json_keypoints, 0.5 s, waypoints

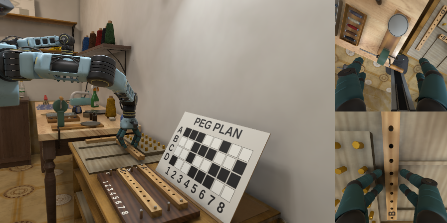R 485 -359 47, 0 0 -100, -90 44 0, 36, tips 19 -26 131, 19 26 131, -19 26 131, -19 -26 131. L 480 111 340, 0 0 -100, 0 -100 0, 112, tips 19 66 131, 19 -66 131, -19 -66 131, -19 66 131. Base. Camera -326 -1101 383, 83 54 -15, 55 -84 4
{"right": {"points": [485.6, -358.4, 167.3, 510.4, -370.9, 47.2, 460.2, -346.4, 47.3], "thumb": [18.7, -26.1, 131.3], "index": [18.6, 26.0, 130.8], "middle": [-18.6, 26.1, 131.0], "ring": [-18.6, -26.4, 130.8]}, "left": {"points": [480.0, 110.6, 459.5, 479.7, 44.8, 339.5, 479.7, 176.5, 339.6], "thumb": [18.6, 66.1, 131.0], "index": [18.6, -66.1, 131.1], "middle": [-18.6, -66.1, 131.0], "ring": [-18.6, 66.1, 131.0]}, "base": [0.0, 0.0, 0.000]}

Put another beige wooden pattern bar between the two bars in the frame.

{"right": {"points": [483.8, -359.4, 155.3, 508.7, -372.0, 35.3, 458.5, -347.5, 35.3], "thumb": [18.7, -26.0, 131.3], "index": [18.6, 26.3, 130.9], "middle": [-18.6, 25.3, 131.1], "ring": [-18.6, -26.6, 130.7]}, "left": {"points": [480.2, 110.9, 459.7, 480.2, 45.0, 339.7, 480.0, 176.7, 339.7]}, "base": [-0.2, -0.1, 0.000]}
